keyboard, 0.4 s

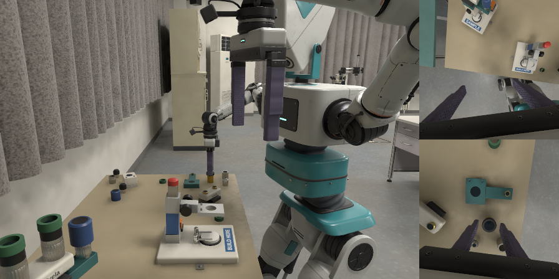R 2 484 1348, 0 100 0, 7 0 100, 58. L 81 105 539, 0 100 0, -31 0 95, 128. Base. Camera 1284, 0 24 97, 100 0 0

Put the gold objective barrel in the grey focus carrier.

R> f6
